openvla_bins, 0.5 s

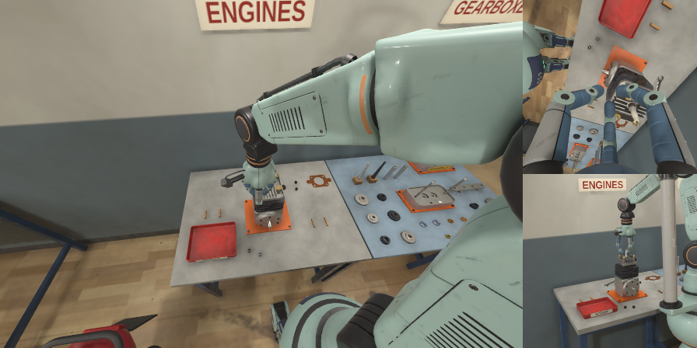R -8 62 533, -1 65 76, -1 -76 65, 22, tips 0 -19 146, 16 10 146, -16 9 146. Base. Head -8 50. Camera 744, 0 -64 -76

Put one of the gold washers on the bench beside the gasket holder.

126 67 155 129 149 153 39 128 128 128 128 128 128 128 128 128 128 128 128 128 128
